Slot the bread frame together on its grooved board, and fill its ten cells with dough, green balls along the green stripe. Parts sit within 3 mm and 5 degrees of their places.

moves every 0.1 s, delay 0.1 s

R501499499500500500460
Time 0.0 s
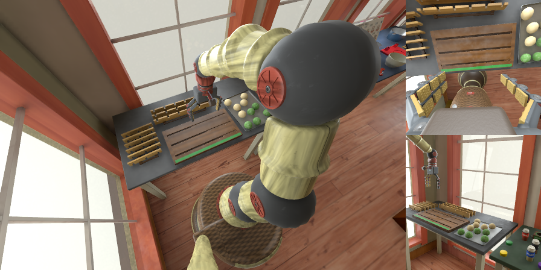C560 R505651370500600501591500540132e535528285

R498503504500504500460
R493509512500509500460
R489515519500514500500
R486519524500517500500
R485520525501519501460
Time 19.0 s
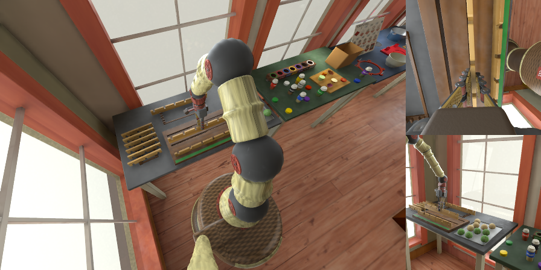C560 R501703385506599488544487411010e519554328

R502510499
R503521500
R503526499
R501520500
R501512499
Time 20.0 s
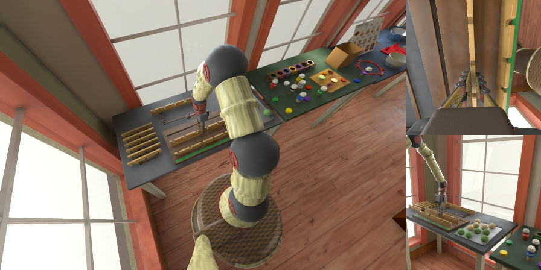C560 R502714385505600492544491411010e519560333

R503502497508500503500
R502502497507500503500
hold
R502500499501500501500
hold
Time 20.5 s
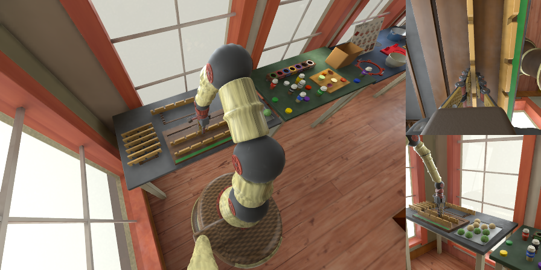C560 R502715385500600501544501410010e520558330

hold
R501499499
R501499499500500500513
hold
hold
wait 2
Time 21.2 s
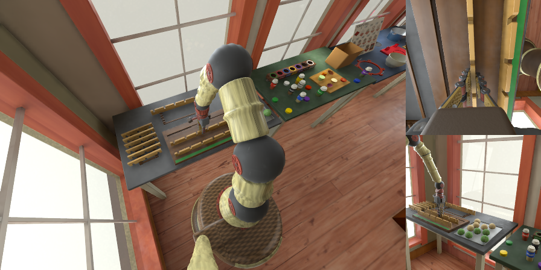C560 R502715384501600501544500410014e520558330

hold
hold
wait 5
R501485499
R500471501
R495460509
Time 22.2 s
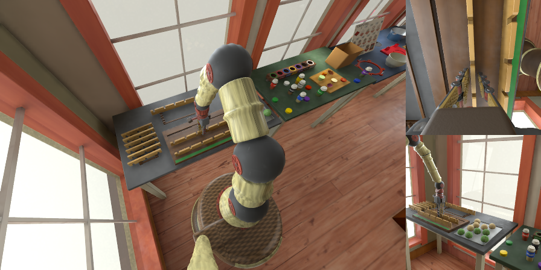C560 R502713384501600501544500410023e521555327

R489462517
R479475531500501500500
R472490542
R469501547
R468502548
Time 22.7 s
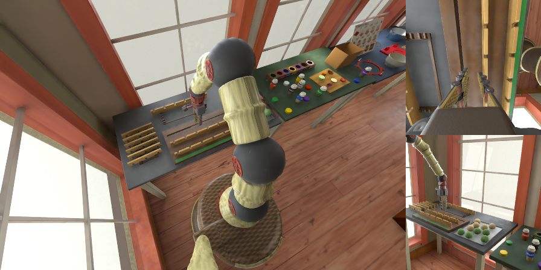C560 R493700398501600501543500410023e516557332

R469500547
R470499546501501501500
R470499546
R469500547
R469500547
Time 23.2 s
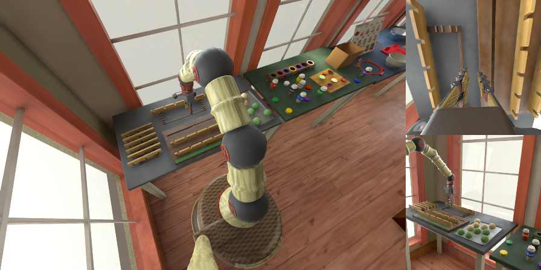C560 R477701421501600500543500410023e508571344

R469500547501501501500
R470500546
R472500543
R477500534
R484499524
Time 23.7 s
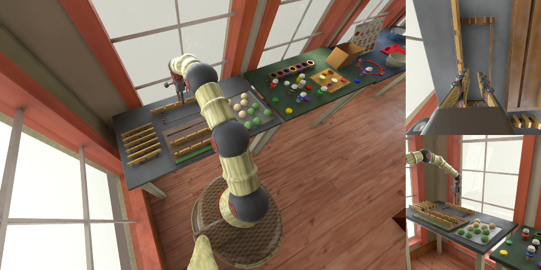C560 R462702443501600500542500409023e500592355

R493498512
hold
hold
hold
hold
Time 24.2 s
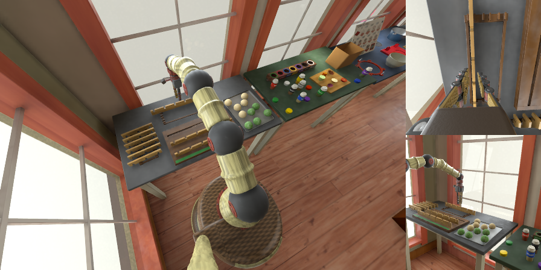C560 R458702448500600501542501409023e499596357

hold
R501508500
R502518499
R502527498
R502526499
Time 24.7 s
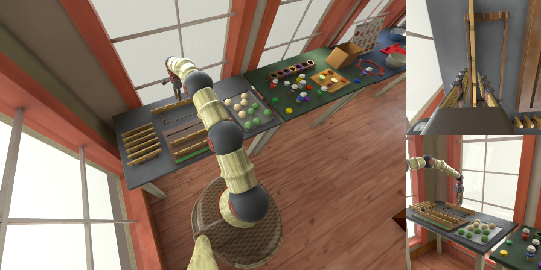C560 R458707448500600501542500409023e499600358

R501523499
R502518499
R501509499
hold
hold
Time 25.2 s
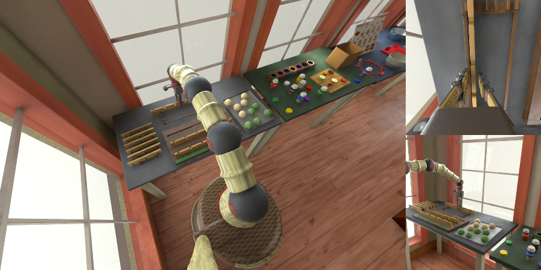C560 R458717448500600501542500409023e498605359

R502497499500501500477
hold
hold
R501498499
hold
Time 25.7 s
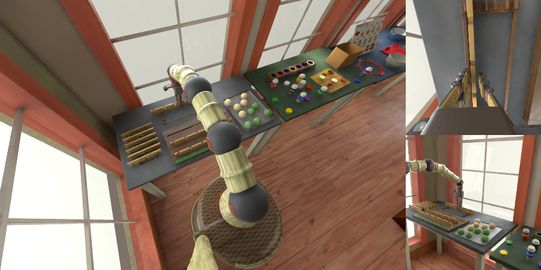C560 R459717448500600501541500409023e498605359

hold
hold
hold
hold
hold
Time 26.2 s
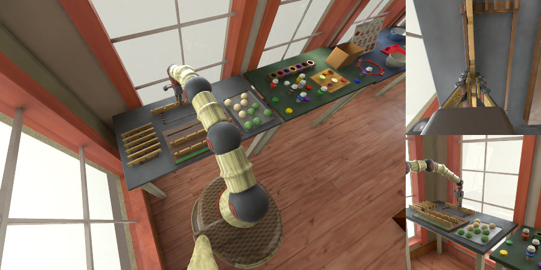C560 R458717448500600501541500409010e498605359

hold
hold
hold
hold
R501485499
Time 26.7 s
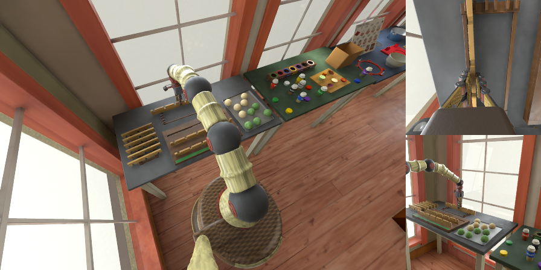C560 R458717448500600501541500409010e498605359

R503472497
R509459489500499500500
R518460476498499499500
R526472465497499499500
R532486457496500499500
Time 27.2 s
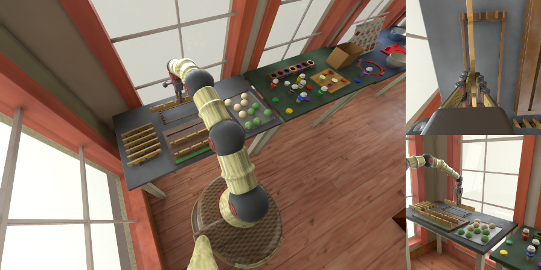C560 R463703442501600500542500409010e502587353

R535498453495500498500
R534498453495499498500
R534498453495499498500
R534498453495499498500
R534497453496499498500
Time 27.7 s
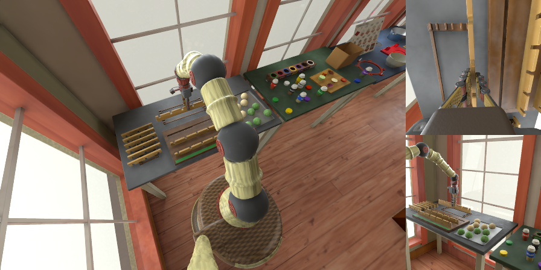C560 R479702420503600494543493410010e510571344

R532498456496499498500
R526498464496500498500
R519498475
R510498488
R504499495
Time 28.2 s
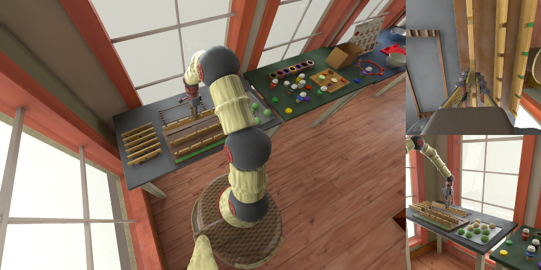C560 R491702404506599489543487411010e515563338

R501498499
hold
R501497499500499500500
hold
hold
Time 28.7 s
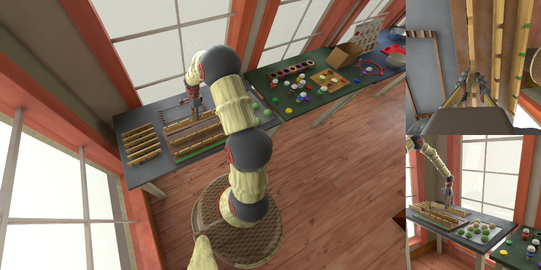C560 R492702403506599488544487411010e515563337

R502510499
R503522499
R503526498
R501519500
R500511500
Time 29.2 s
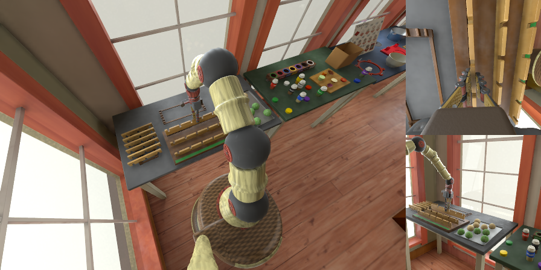C560 R492710403506599488544486411010e514568341

R501506498
R503501500501500500500
R504500501502500501500
R504501500505501502500
R503503498508500503500
